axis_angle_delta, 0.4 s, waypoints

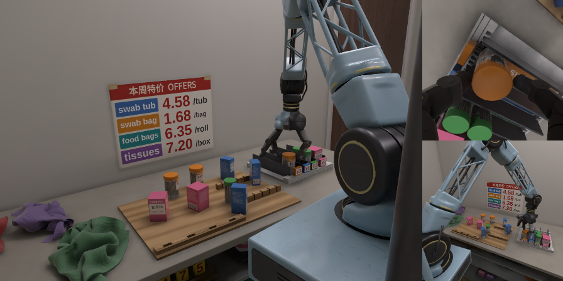R 578 -389 99, 3 0 -100, 89 45 2, 54, tips 0 -40 176, 30 98 175, 0 38 178, -30 106 172. Camera -156 552 499, 76 -58 -28, -61 -79 -4

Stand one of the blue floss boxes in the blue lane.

position: 1.9 3.0 5.0; rotation: 0.01 -0.06 -1.00 1.5; gripper: 6.0; thumb: 0.0 -0.3 0.0; index: 0.0 2.5 -1.6; middle: 0.0 0.3 0.0; ring: 0.0 1.7 -1.3
